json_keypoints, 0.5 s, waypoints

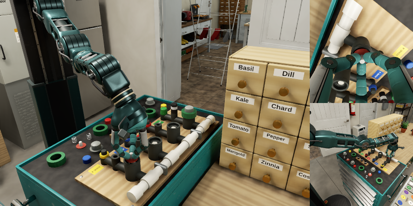R 725 -43 84, -3 -1 -100, -95 -31 3, 6, tips 0 -11 152, 11 6 152, -9 5 152. Base. Camera 1226 -330 504, -73 54 -42, 61 79 -4
{"arm": {"points": [728.7, -41.4, 203.9, 737.1, -38.6, 83.5, 712.2, -46.8, 84.4], "thumb": [0.0, -10.7, 151.8], "index": [11.2, 6.5, 152.4], "middle": [-9.1, 5.3, 152.4]}, "base": [0.0, 0.0, 0.000]}

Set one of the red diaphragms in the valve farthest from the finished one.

{"arm": {"points": [727.9, -41.8, 193.4, 733.7, -39.9, 73.1, 714.7, -46.2, 73.8], "thumb": [0.0, 0.9, 145.9], "index": [-4.9, -3.0, 142.1], "middle": [6.7, -4.1, 142.0]}}
